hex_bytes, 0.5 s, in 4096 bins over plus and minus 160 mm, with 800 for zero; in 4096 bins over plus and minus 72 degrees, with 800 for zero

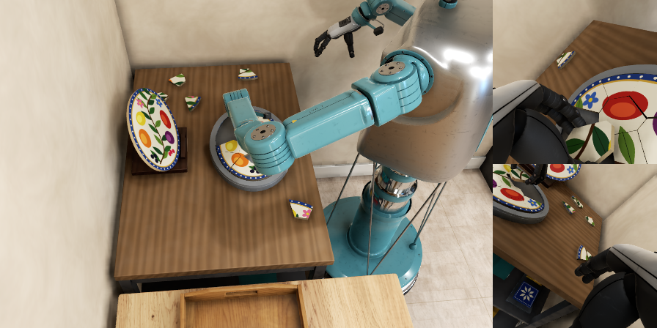R 316 954 1244, 0 100 0, -100 0 6, 96, tips 15 -12 123, 21 106 124, 4 106 125. L -2 1038 988, 0 100 0, 5 0 -100, 44, tips 15 -14 124, 24 -71 126, 6 -75 125. Base. Camera 1107, 1 78 62, 100 -2 0

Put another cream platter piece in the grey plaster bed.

8008008008008008000008008008008008008008008008007FA8028037FB7FAD45B1C800800800800800800800800800800800800
